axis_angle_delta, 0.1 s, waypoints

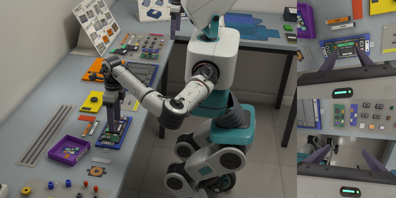R 285 -360 964, 0 0 -100, 0 -100 0, 128. L 370 408 865, 0 0 -100, 6 -100 0, 72. Base. Camera -58 1503 1726, 21 -82 -54, -96 -26 2

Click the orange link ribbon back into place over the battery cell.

right position: 0.1 0.0 0.0
left position: 0.3 0.3 0.2; rotation: -0.80 0.59 -0.10 0.3
base: 0.0 0.0 0.0
